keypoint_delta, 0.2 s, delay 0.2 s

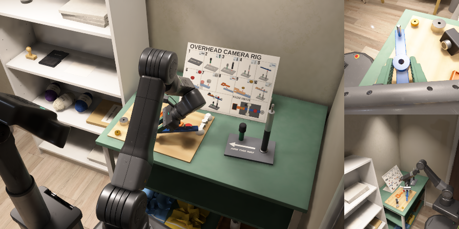R -112 1068 1090, -77 64 -4, -5 0 100, 31. Camera 1143, -2 67 74, 100 3 0

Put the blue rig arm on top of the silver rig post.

R535471497516499475507499410
